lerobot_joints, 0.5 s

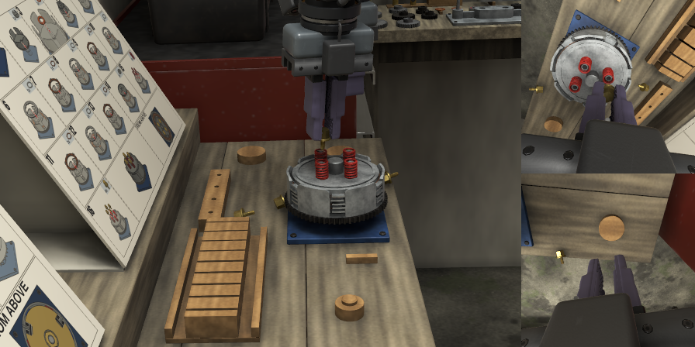R joints -19 4 -13 106 17 -87 -19, 310 -201 120, 0 0 -100, 26 -96 0, 17. L joints 0 -6 -44 87 64 -84 88, 355 15 135, 6 -2 -100, 95 32 5, 12. Torso joints 786. Base. Camera 374 922 468, 6 -92 -40, -100 -4 -5
{"right_j1.pos": -18.9, "right_j2.pos": 3.8, "right_j3.pos": -13.0, "right_j4.pos": 106.4, "right_j5.pos": 16.8, "right_j6.pos": -87.1, "right_j7.pos": -18.5, "right_grip.pos": 18, "left_j1.pos": 0.4, "left_j2.pos": -5.7, "left_j3.pos": -43.8, "left_j4.pos": 86.7, "left_j5.pos": 64.1, "left_j6.pos": -84.0, "left_j7.pos": 87.9, "left_grip.pos": 12, "t1.pos": 786.0, "forward.pos": 0.0, "left.pos": 0.0, "turn_left.pos": 0.0}

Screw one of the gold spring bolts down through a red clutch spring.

{"right_j1.pos": -18.9, "right_j2.pos": 3.8, "right_j3.pos": -13.0, "right_j4.pos": 106.3, "right_j5.pos": 16.8, "right_j6.pos": -87.1, "right_j7.pos": -18.6, "right_grip.pos": 18, "left_j1.pos": 4.2, "left_j2.pos": -5.6, "left_j3.pos": -45.3, "left_j4.pos": 82.6, "left_j5.pos": 66.0, "left_j6.pos": -88.8, "left_j7.pos": 89.4, "left_grip.pos": 0, "t1.pos": 786.0, "forward.pos": -0.1, "left.pos": 0.1, "turn_left.pos": 0.0}
